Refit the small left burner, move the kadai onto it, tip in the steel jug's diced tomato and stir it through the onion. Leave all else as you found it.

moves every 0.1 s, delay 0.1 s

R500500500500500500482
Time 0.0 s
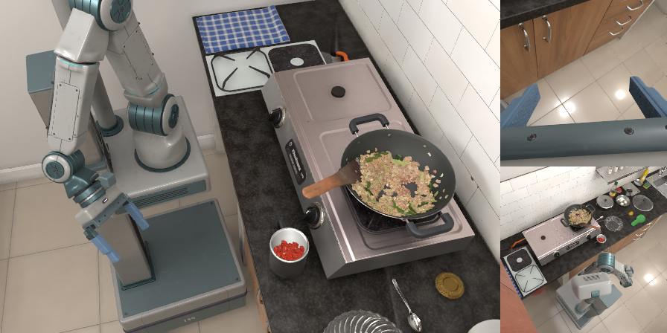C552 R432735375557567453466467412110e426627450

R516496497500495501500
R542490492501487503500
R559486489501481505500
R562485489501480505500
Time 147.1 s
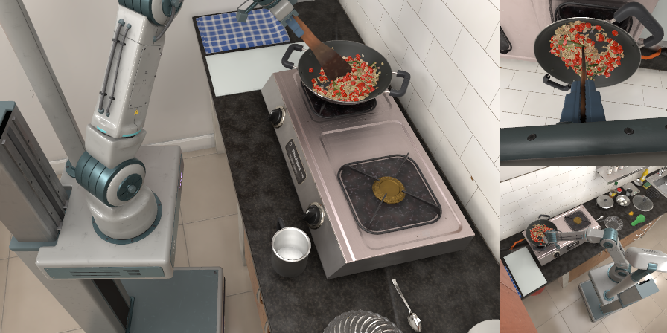C552 R530689512558581508466515593004e455613435

hold
hold
R508486484510502506500
R516475469521504513500
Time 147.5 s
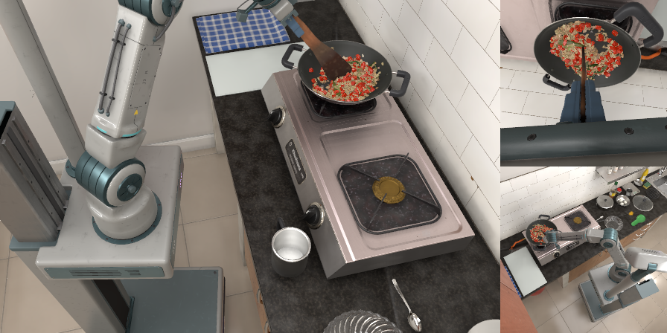C552 R530689512557582510466513593004e455612432

R520478459525504516500
R519491460525504515500
R517502465525504515500
R516505465524504515500
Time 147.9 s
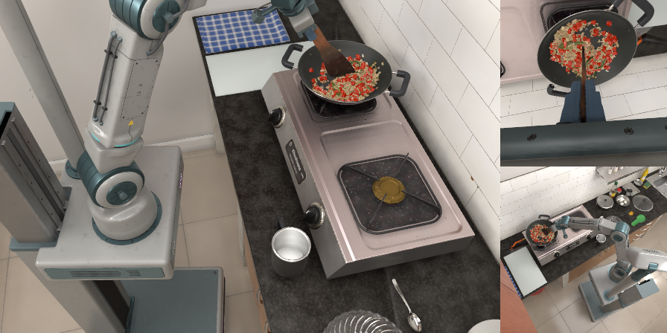C552 R538682496539585537473472592004e458607412

R516508463524504514500
R515512465525504514500
R514516467525504515500
R514520466525504515500
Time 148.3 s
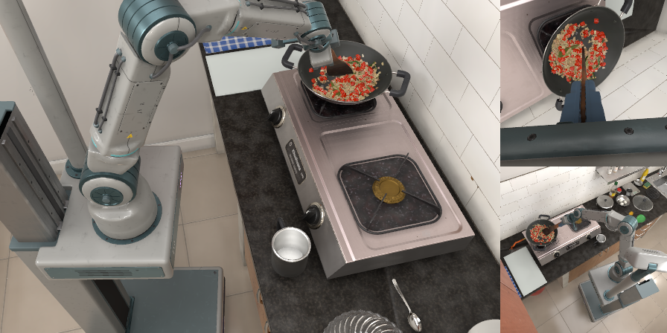C552 R545687480524574563489438578004e468609394

R512527468526504515500
R510533471525504514500e542537445
R507538484520503509500e540542453
R504541500514501502500e539547463
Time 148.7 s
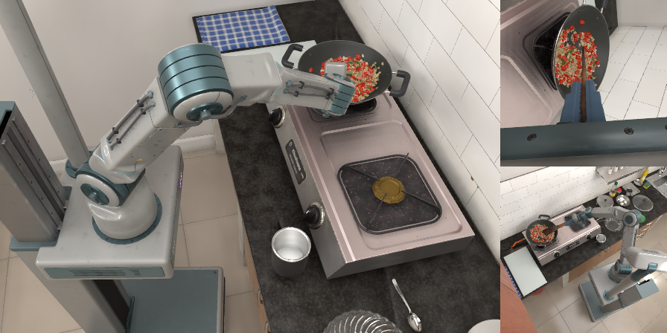C552 R550700468514552584509415551004e485624372

R503541511512500498500
R504537514513500497500
R504529510511501497500
R502520507508501498500
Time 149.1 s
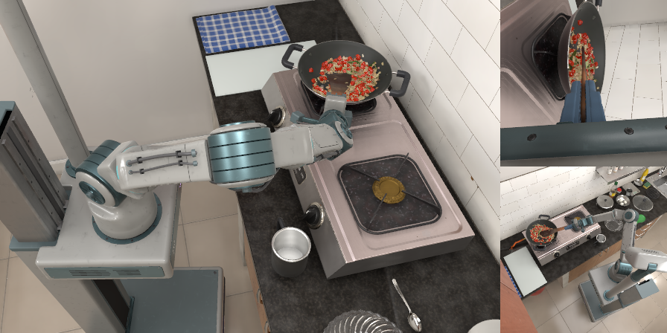C552 R552717472514534593508406533004e500649358

R500511504504500499500
hold
R500501500500500500500
hold
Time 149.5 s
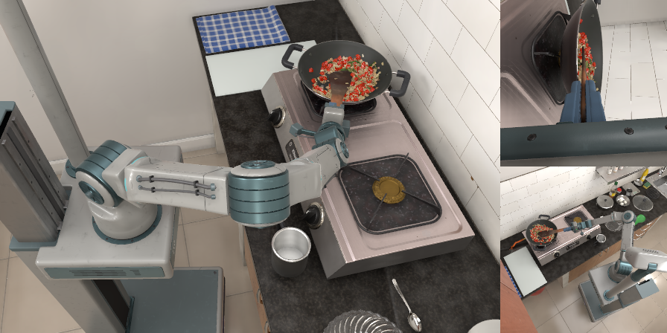C552 R552721473515529595506404528004e503656356

hold
hold
R500499500500500500528
hold
